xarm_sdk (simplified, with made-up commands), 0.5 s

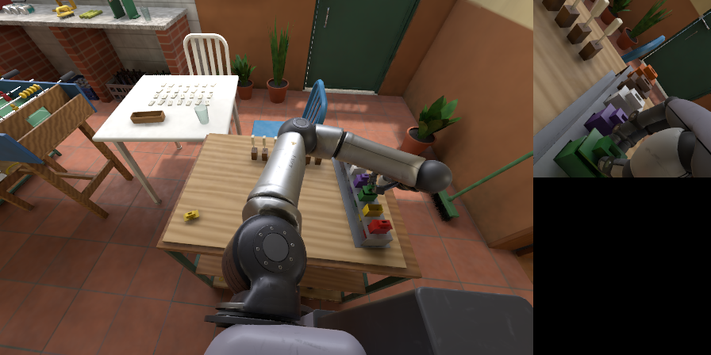R -247 -463 911, 0 0 -100, 9 -100 0, 9, tips 13 29 104, 19 50 106, 5 51 105, -8 36 47. Base. Head -85 52. Camera 55 -77 1419, 5 -61 -79, -100 -9 0
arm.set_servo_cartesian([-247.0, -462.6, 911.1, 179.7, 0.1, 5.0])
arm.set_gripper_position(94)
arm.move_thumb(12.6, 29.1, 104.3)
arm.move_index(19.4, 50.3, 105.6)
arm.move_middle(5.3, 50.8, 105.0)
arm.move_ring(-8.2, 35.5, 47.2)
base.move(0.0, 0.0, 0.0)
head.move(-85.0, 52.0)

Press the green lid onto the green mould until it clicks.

arm.set_servo_cartesian([-246.9, -461.3, 902.5, 177.8, -1.0, 3.5])
arm.set_gripper_position(0)
arm.move_thumb(14.4, 45.6, 98.4)
arm.move_index(18.1, 41.5, 102.7)
arm.move_middle(5.3, 43.1, 101.8)
arm.move_ring(-8.2, 35.5, 47.1)
